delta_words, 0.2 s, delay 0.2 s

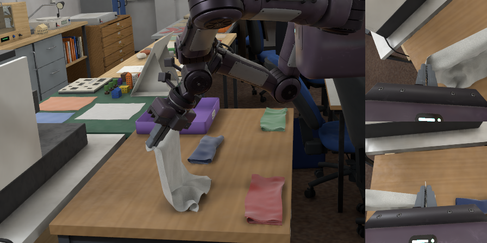R -72 434 1462, -58 81 12, 20 -1 98, 3. L -105 434 1271, -58 80 15, 70 39 60, 2. Base. Camera 618, -2 29 96, 100 7 0

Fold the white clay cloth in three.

R left 37 down 42 away 7 tipnear 1 tipright 2 open 2 L left 37 down 41 away 8 tipaway 2 ccw 1 tipright 3 close 2 B500500500
